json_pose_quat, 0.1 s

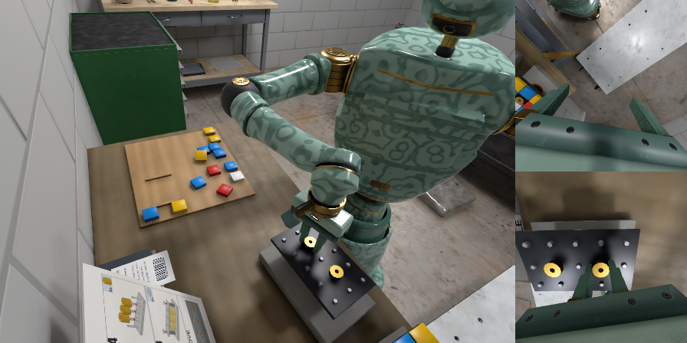R 504 -143 118, 0 0 -100, -35 -94 0, 26. L 506 355 257, 0 0 -100, 0 100 0, 110. Base. Camera 882 -148 625, -70 -25 -67, -40 91 7
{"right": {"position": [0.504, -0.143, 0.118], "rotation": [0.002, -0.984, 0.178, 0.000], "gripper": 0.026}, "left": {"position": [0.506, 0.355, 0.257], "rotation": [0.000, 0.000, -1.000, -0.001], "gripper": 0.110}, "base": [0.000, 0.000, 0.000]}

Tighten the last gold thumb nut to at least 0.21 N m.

{"right": {"position": [0.505, -0.143, 0.118], "rotation": [0.002, -0.913, 0.408, 0.000], "gripper": 0.000}}
